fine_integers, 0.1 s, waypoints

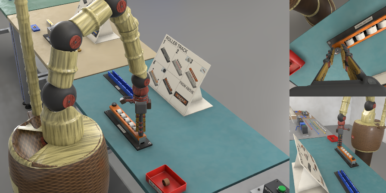R 424 142 82, 0 -1 -100, 38 93 -1, 22. Camera -253 -1412 1372, 34 77 -55, 91 -41 0
42362,14231,8210,-6017,-30813,112,2244

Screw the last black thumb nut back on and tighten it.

42489,14315,8095,-16338,-26877,-17,1285
